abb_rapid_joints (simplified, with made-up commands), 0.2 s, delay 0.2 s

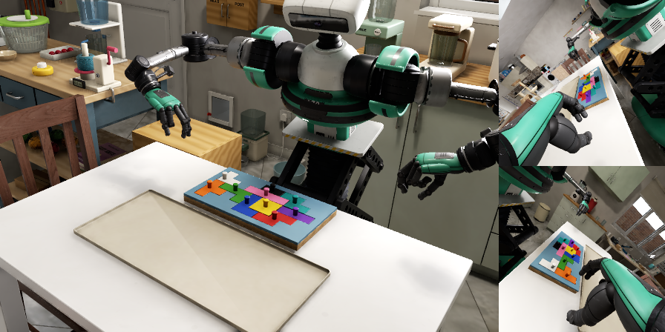R joints 124 100 -112 111 136 -74 -76, 390 -321 159, 4 25 -97, 15 96 25, 70, tips 15 4 125, 24 89 125, 6 89 125, -9 40 66, -21 39 59. L joints 107 114 -96 115 141 -80 -83, 322 363 162, 4 -28 -96, -18 94 -29, 26, tips 15 -26 124, 24 -67 125, 6 -67 126, -9 -40 66, -21 -39 59. Torso joints 175. Base. Camera 1393 571 737, -75 -47 -46, -55 84 3
T_ROB_R: MoveAbsJ [124.0,99.6,-111.7,111.5,135.8,-74.1,-75.7], v10, fine, tool0;
T_ROB_R: g_MoveTo 70.1;
T_ROB_R: Set_thumb [15.0,4.3,124.5];
T_ROB_R: Set_index [23.8,89.3,125.2];
T_ROB_R: Set_middle [5.9,89.5,125.0];
T_ROB_R: Set_ring [-9.4,40.1,65.8];
T_ROB_R: Set_little [-21.0,39.5,59.5];
T_ROB_L: MoveAbsJ [107.2,113.7,-96.4,115.5,140.6,-79.8,-82.8], v10, fine, tool0;
T_ROB_L: g_MoveTo 25.8;
T_ROB_L: Set_thumb [15.1,-26.4,124.4];
T_ROB_L: Set_index [23.5,-67.2,125.2];
T_ROB_L: Set_middle [6.4,-67.2,125.6];
T_ROB_L: Set_ring [-9.5,-40.4,65.6];
T_ROB_L: Set_little [-21.3,-38.7,59.3];
Set_torso [175.2];
Set_base [0.0,0.0,0.0];

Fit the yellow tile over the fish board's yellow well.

T_ROB_R: MoveAbsJ [122.7,100.6,-109.9,96.4,139.4,-85.4,-85.4], v400, fine, tool0;
T_ROB_R: g_MoveTo 70.0;
T_ROB_R: Set_thumb [15.1,4.7,123.7];
T_ROB_R: Set_index [23.7,88.8,125.1];
T_ROB_R: Set_middle [5.9,89.5,124.9];
T_ROB_R: Set_ring [-9.4,40.1,65.3];
T_ROB_R: Set_little [-21.7,39.5,58.9];
T_ROB_L: Set_thumb [15.2,-27.0,124.5];
T_ROB_L: Set_index [23.5,-67.3,125.2];
T_ROB_L: Set_ring [-9.5,-40.5,65.8];
T_ROB_L: Set_little [-21.1,-38.6,59.3];
Set_base [0.0,0.1,0.0];
